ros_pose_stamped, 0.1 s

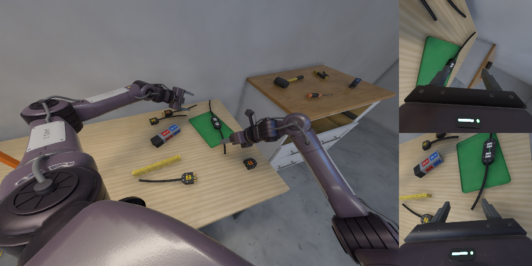R 551 116 945, 15 62 -77, 81 -53 -27, 76. L 674 412 989, 76 -33 -55, 59 2 80, 78. Base. Head 29 47. Camera 126 42 1432, 60 33 -73, 49 -87 0
right_pose: {position: {x: 0.5508, y: 0.1160, z: 0.9453}, orientation: {x: -0.847, y: -0.409, z: -0.217, w: 0.262}}
right_gripper: {position: 0.0755}
left_pose: {position: {x: 0.6739, y: 0.4123, z: 0.9893}, orientation: {x: 0.668, y: 0.575, z: 0.204, w: 0.426}}
left_gripper: {position: 0.0781}
base: {forward: 0.0000, left: 0.0000, turn_left: 0.000}
head: {pan: 0.508, tilt: 0.816}

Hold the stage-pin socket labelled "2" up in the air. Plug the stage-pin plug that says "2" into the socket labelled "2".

right_pose: {position: {x: 0.5155, y: 0.1276, z: 0.9435}, orientation: {x: -0.811, y: -0.458, z: -0.202, w: 0.302}}
left_pose: {position: {x: 0.6556, y: 0.4478, z: 0.9769}, orientation: {x: 0.753, y: 0.475, z: 0.237, w: 0.388}}
base: {forward: 0.0001, left: -0.0001, turn_left: 0.000}
head: {pan: 0.507, tilt: 0.816}
